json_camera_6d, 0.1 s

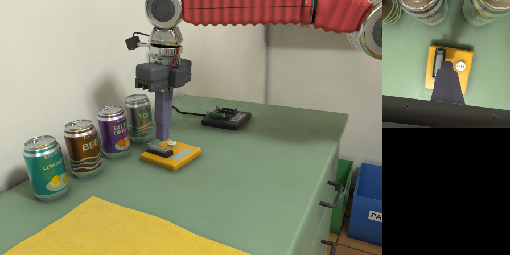R -66 15 777, -7 92 40, 61 -28 74, 0. Camera 365, -6 -92 -38
{"arm": {"position": [-0.066, 0.015, 0.777], "rotation": [-0.792, -0.291, 0.536, 0.607, -0.278, 0.745], "gripper": 0.000}}

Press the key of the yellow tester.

{"arm": {"position": [-0.051, 0.013, 0.797], "rotation": [-0.794, -0.255, 0.552, 0.607, -0.299, 0.736], "gripper": 0.000}}
